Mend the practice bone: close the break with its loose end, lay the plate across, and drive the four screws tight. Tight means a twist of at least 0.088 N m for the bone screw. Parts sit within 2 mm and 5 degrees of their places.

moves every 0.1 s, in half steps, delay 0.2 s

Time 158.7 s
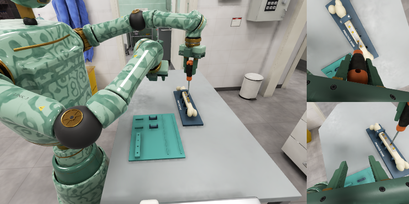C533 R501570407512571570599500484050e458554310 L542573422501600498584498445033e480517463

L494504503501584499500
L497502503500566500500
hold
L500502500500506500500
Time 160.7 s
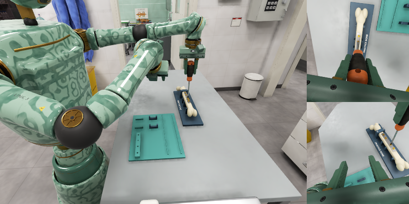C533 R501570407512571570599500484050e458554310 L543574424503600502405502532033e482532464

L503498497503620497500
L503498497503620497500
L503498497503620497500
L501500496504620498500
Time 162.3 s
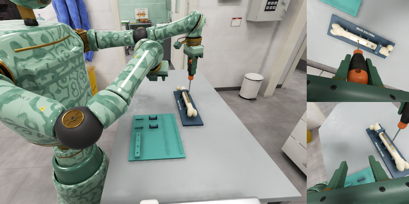C533 R501570407512571570599500484050e458554310 L544572423504600501458501591033e482534462

L493500504497380500500
L493498502497380500500
L492498500497382500500
L491498497497382500500e497472503
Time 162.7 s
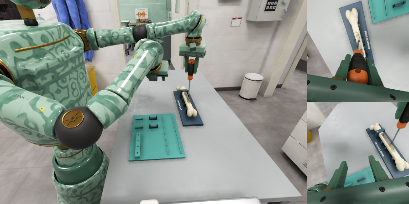C533 R501570407512570570599500484050e458554310 L543572424503600502403502524033e482530464

L493498496497380500500
L494498497497380500500
L496500496497382500500
L496498496497380500500
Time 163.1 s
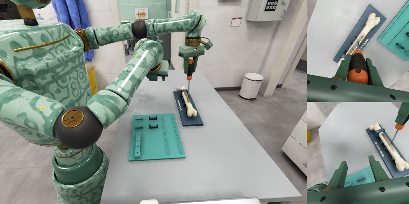C533 R501569407512570570599500484050e458554310 L542572424501600502420502440033e481525464

L496498493497380500500
L497496494497382500500
L500498494499382501500
L500498494497380500500
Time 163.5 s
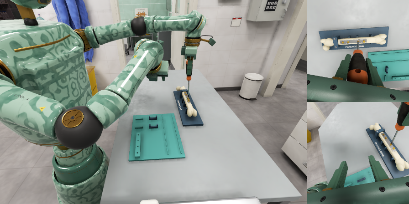C533 R501570407512571570599500484050e458554310 L541572423500600500495500400033e481521464

L501500496497380500500e496476496
L501502499497390500500
L501506499499432499500
L499510499500486500500
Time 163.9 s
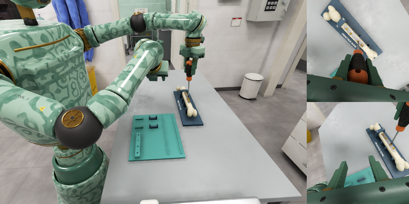C533 R501569407512570570599500484050e458554310 L542573422501600498574498433033e480517463

L497508503501546501500
L496504502501584499500
L497504503500566500500
hold
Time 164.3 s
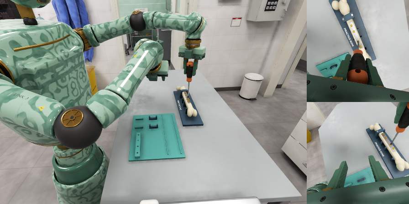C533 R501569407512570570599500484050e458554310 L542574422501600498572498430033e480519463

L500504500500506500500
hold
L499504501500510500500
L497502503500552500500
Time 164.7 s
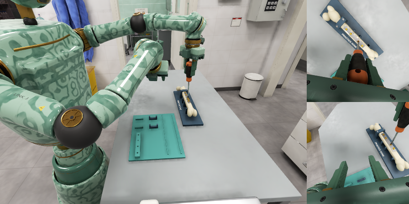C533 R501569407512570570599500484050e458554310 L541574422500600499557499418033e480519463

L496502504503596500500
L497502506503618500500
L500500506503622500500e503514500
L500500506503620500500
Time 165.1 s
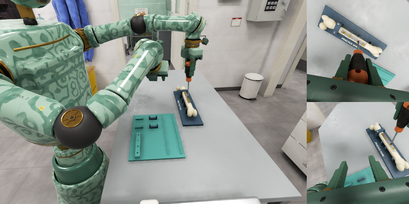C533 R501570407512571570599500484050e458554310 L541574422500600500513500401033e481523464

L502500504503620500500
L503500506503622500500
L504500504503622500500
L504500504503620500500
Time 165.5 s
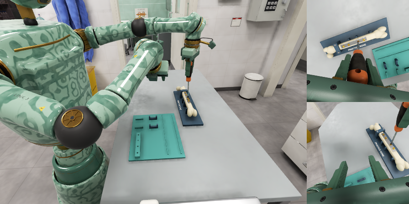C533 R501570407512571570599500484050e458554310 L541574424500600502431502428033e481526464

L506498503503620500500
L506498500503622500500
L506498500503620500500
L504498498501620499500
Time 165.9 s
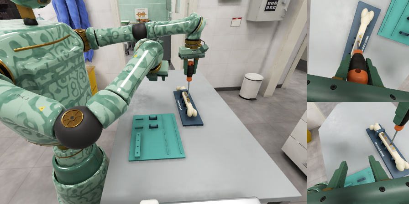C533 R501570407512571570599500484050e458554310 L542574424502600503400502509033e482531464

L504498498503620497500e501518501
L504498496504620498500
L504498496504622498500
L501500496504622498500
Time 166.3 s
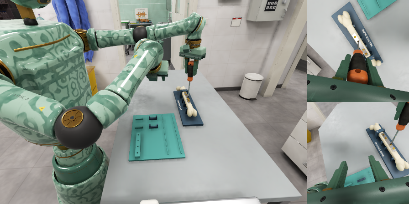C533 R501570407512571570599500484050e458554310 L543574423504600501444501583033e482535463

L500500497503620497500
L498500496504620498500
L498500496504610498500
L500494497503566500500
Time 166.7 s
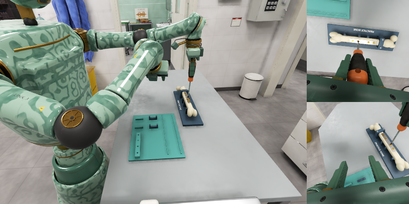C533 R501569407512570570599500484050e458554310 L544574422505600499530500595033e482540461

L501486501501510499500
L500488503499448499500
L499494504497402500500
L499498504497384500500
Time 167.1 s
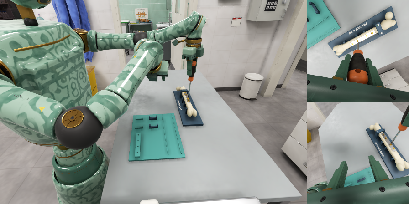C533 R501570407512571570599500484050e458554310 L544573422505600499559498581033e482539461

L499498504496380499500
L497498506496380499500
L495496506497382500500
L493498504497382500500e499474507
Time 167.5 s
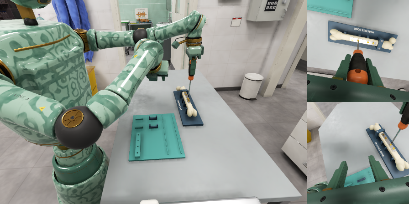C533 R501570407512570570599500484050e458554310 L544573423505600501478501598033e482535463

L494498503497380500500e497472506
L493498502497380500500
L493498502497380500500
L492498500497382500500
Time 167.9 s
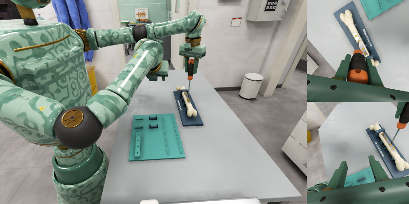C533 R501570407512570570599500484050e458554310 L543572424504600503411502545033e482530464

L493498499497382500500
L491500497497380500500
L493498496497380500500
L494498495497380500500
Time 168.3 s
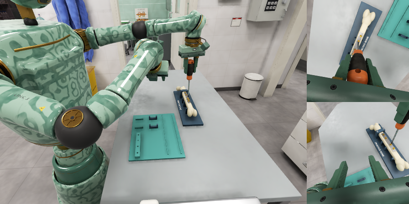C533 R501570407512571570599500484050e458554310 L542572424501600503408502460033e481526464

L497498494497380500500
L497500494497380500500
L497498494497380500500e496474499
L497498494497380500500
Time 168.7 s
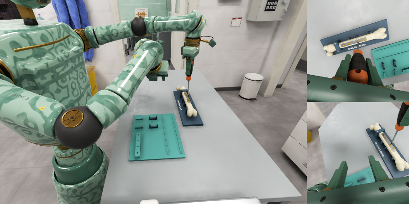C533 R501570407512570570599500484050e458554310 L541573423500600501473501404033e481522464

L500498494497382500500
L503498494497382500500
L503500497499388499500
L501506499500432500500
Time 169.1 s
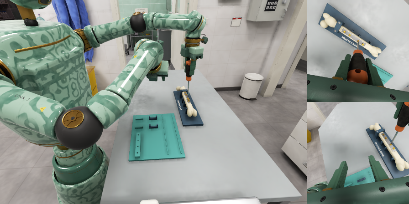C533 R501570407512571570599500484050e458554310 L541573422500600498558499418033e480517463

L499510499500486500500e503514503
L496508502500546500500e503520508
L496504504500584500500
L497504503500566500500
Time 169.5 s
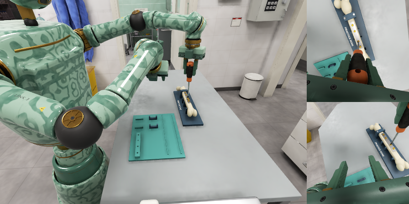C533 R501569407512570570599500484050e458554310 L542574421501600498582498443033e480518463

L499502501500528500500
hold
hold
L499502501501550501500
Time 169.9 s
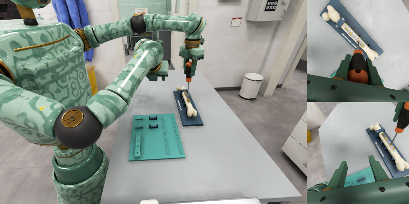C533 R501570407512570570599500484050e458554310 L541574422501600498556498417033e480520464

L497502503503600500500
L497502506503620500500
L499502507503622500500
L502502507501624501500
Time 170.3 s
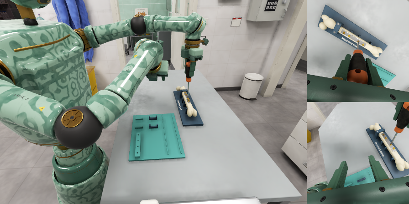C533 R501570407512570570599500484050e458554310 L541574422500600500514500401033e481523464

L502502507503624500500
L503500506503622500500
L504500504503622500500
L507500504503622500500e501516499
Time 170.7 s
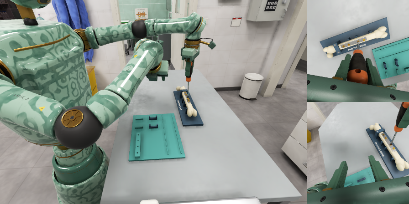C533 R501570407512570570599500484050e458554310 L541574424501600502431502428033e482528465

L506500503503622500500e501516499
L506500500503620500500
L506500500504620498500
L506500497504622498500
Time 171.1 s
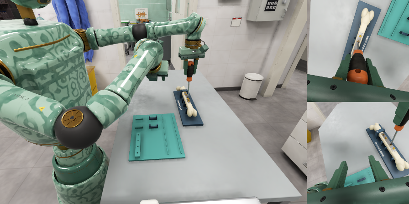C533 R501570407512570570599500484050e458554310 L542575424502600503400502509033e482532464

L506500497504622498500
L506500497503622500500
L503498497503620500500
L501498496503620497500
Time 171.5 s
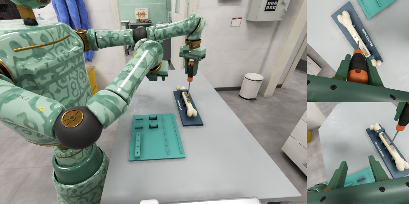C533 R501569407512570570599500484050e458554310 L543575423504600502445501584033e482537462

L501498496503622497500
L500498494504622498500
L498498496504610498500
L499490499503564497500
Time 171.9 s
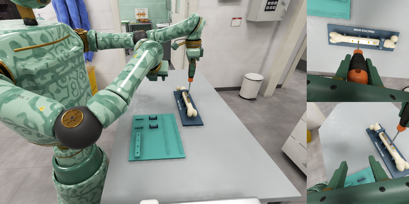C533 R501569407512571570599500484050e458554310 L544575422504600499531500595033e482541460

L501484501501508496500
L500486503500448497500
L500496503497404500500
L500498506496384499500
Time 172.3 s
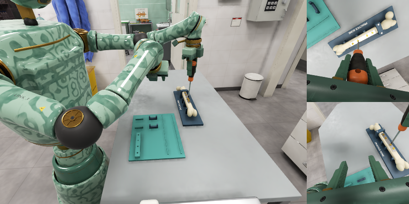C533 R501569407512571570599500484050e458554310 L544573422505600499559498581033e482540461

L499498507496380499500
L496498507497380500500
L496498504497382500500
L494498503497382500500
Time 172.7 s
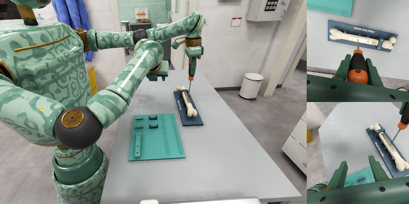C533 R501570407512571570599500484050e458554310 L544573423506600501478500598033e482536462

L493498504496382499500
L492498503496380499500e499472510
L490498502497382500500
L492498500497382500500
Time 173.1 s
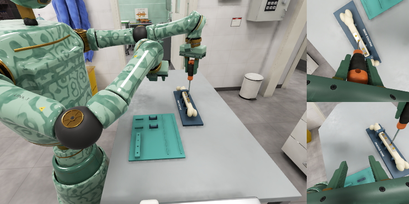C533 R501570407512570570599500484050e458554310 L543573424504600503411502545033e482532464

L493498499497380500500
L491498497497380500500
L493498496497382500500
L494498495497382500500
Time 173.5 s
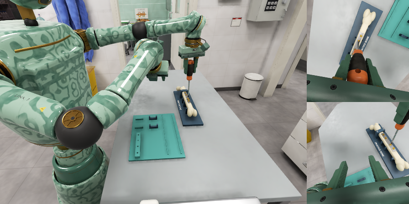C533 R501569407512570570599500484050e458554310 L542573424501600503409503459033e482527464

L496498493497382500500
L496500493497380500500
L498498493497380497500
L500498494499382499500
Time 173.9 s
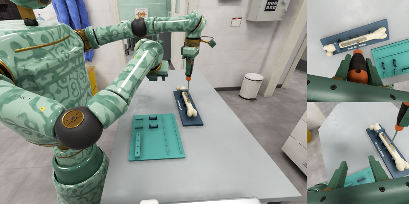C533 R501570407512570570599500484050e458554310 L541573423499600501473501404033e481523464

L500498494497382500500
L500500494497382500500e496476496
L503502497497390500500
L501506499499432499500
